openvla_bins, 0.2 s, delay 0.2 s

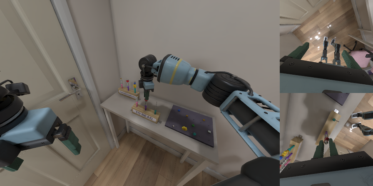R 39 23 574, 0 80 60, 20 59 -79, 18. L -210 143 212, 0 80 60, 97 -15 20, 110. Base. Camera 1338, 0 -80 -60

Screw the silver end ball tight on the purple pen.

128 128 128 128 59 77 42 128 128 128 128 128 128 255 128 128 128
